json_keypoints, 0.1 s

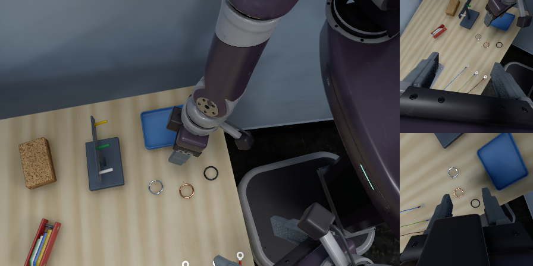R 406 -107 161, 31 -4 -95, -43 -90 -10, 56. L 351 128 361, 48 -48 -73, -88 -32 -36, 94. Camera 425 156 887, -8 -36 -93, -97 25 -1
{"right": {"points": [369.0, -101.8, 275.2, 422.4, -72.4, 165.1, 390.0, -140.6, 157.4]}, "left": {"points": [293.4, 186.5, 448.8, 300.7, 110.0, 340.4, 400.6, 146.8, 381.1]}}

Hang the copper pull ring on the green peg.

{"right": {"points": [361.1, -69.4, 244.1, 410.2, -37.1, 132.8, 389.0, -109.9, 128.2]}, "left": {"points": [293.4, 186.8, 448.6, 300.8, 110.2, 340.3, 400.7, 147.0, 381.1]}}
